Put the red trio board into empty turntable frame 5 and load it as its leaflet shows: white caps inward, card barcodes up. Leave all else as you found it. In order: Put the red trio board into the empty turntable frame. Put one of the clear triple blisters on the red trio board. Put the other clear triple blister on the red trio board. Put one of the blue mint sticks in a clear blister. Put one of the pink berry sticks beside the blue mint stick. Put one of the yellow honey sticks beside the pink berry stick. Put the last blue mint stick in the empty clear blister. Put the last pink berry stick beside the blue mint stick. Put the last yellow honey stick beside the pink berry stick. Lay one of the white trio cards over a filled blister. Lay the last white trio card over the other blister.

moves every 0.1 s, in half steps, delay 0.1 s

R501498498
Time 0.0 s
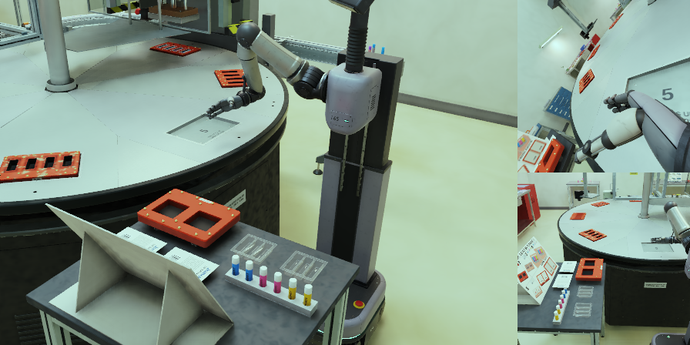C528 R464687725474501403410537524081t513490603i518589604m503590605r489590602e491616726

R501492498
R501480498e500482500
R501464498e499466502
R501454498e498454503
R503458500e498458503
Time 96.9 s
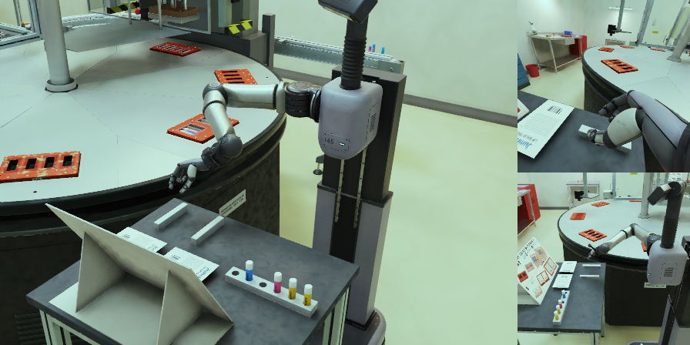C528 R449697583464574443415499553018t513518604i513561605m505536562r492534556e466654666

R634504370500454500500
R636504371500454500500
R636502374501454498500e517516383
R639502377503454500500
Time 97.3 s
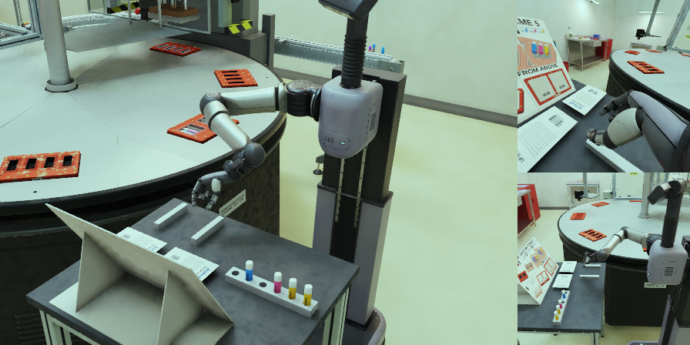C528 R470698563479574437405498530018t513518604i513561605m505536562r492534556e467656647

R641502378503456500500
R641502378501456498500
R640502379501456498500e553510385
R637502380502456497500e556508395
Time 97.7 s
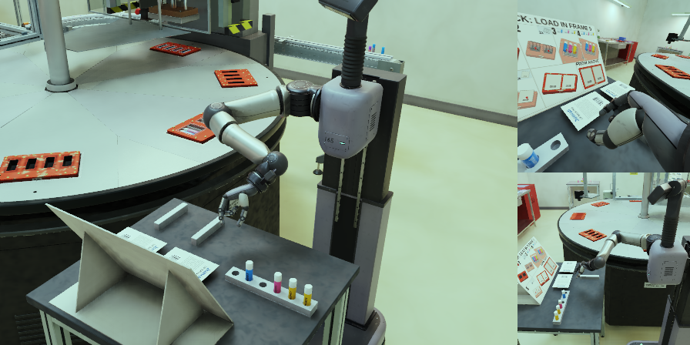C528 R492698543494575434400499507018t513518604i513561605m505536562r492534556e473658628

R631502388501458498500e563510402
R619502397501462498500e562506414
R603500412501468498500e559506427
R587500427501472498500
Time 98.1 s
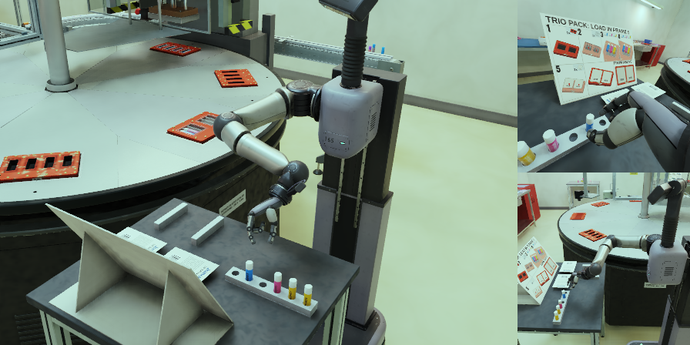C528 R512699526509576436401500486018t513518604i513561605m505536562r492534556e483659614

R567500443500478500500
R549500457500484500500
R533500472500490500500
hold
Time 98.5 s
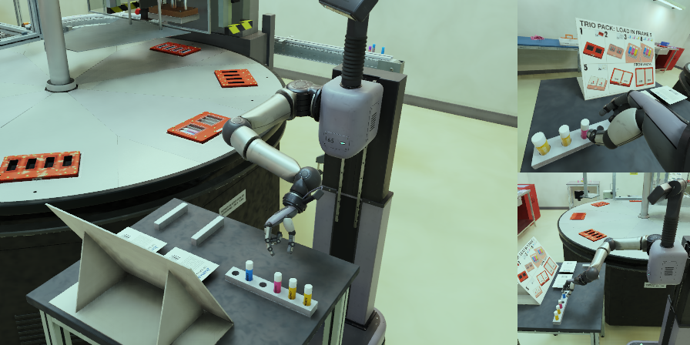C528 R521699518515577438403500476018t513518604i513561605m505536562r492534556e488659608

hold
hold
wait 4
R502498504
R504498505
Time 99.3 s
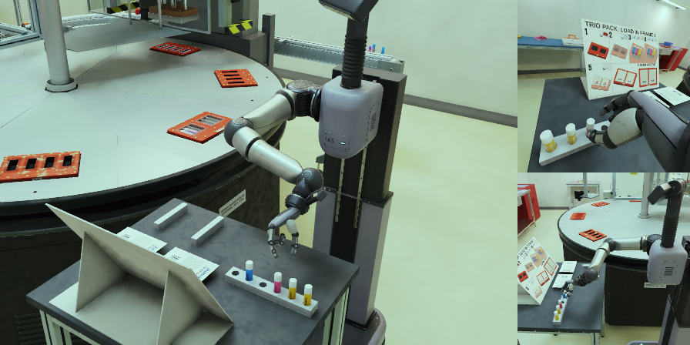C528 R522699518516577438403500475018t513518604i513561605m505536562r492534556e489659607

hold
hold
hold
hold
R508510486
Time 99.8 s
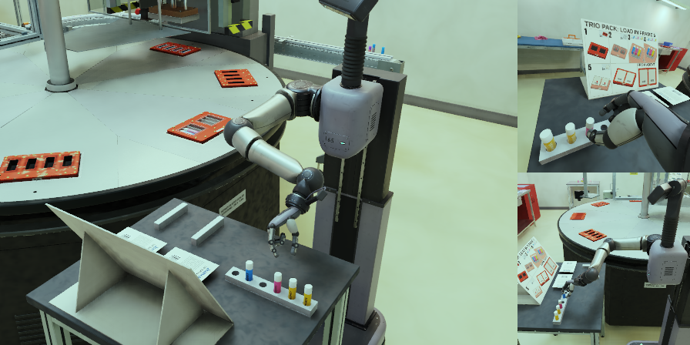C528 R522699518516577438403500475018t513518604i513561605m505536562r492534556e489659607

R517520468502498501500
R526540445504498501500
R533552429506500502500
R528556439506500502500
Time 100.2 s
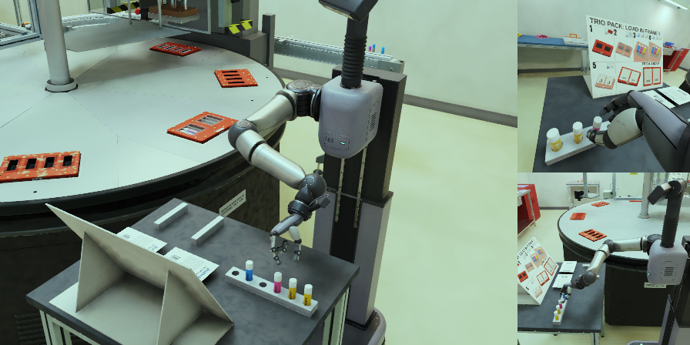C528 R525704511516578439403500475018t513518604i513561605m505536562r492534556e495661603

R521552458
R510536480
hold
hold
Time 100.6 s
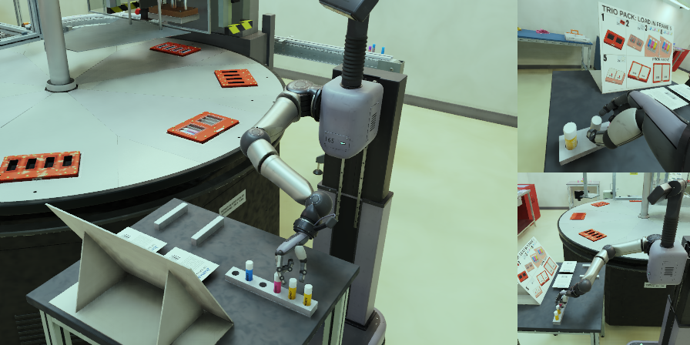C528 R527711506516579441403500475018t513518604i513561605m505536562r492534556e501664599

hold
hold
Rt500503500i500496500
Rt500511500i500489500
Rt500504500i500496499r500500499
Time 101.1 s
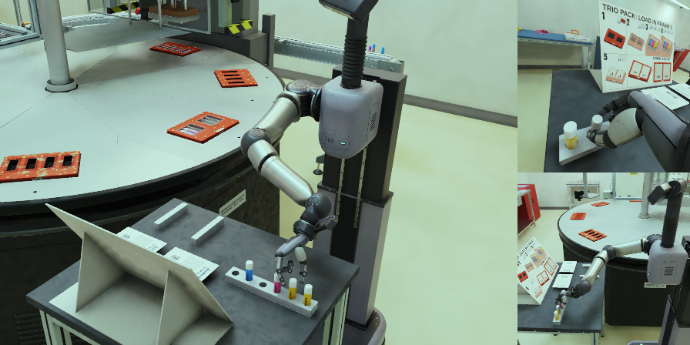C528 R527711506516579440403500475015t513520604i513559606m505536562r492534556e502664599

Ri500497499r500499500
Rt500499500i500498500
Rt500504499i500494499m500500499
Rt501509498i501490498m500500497r500500498
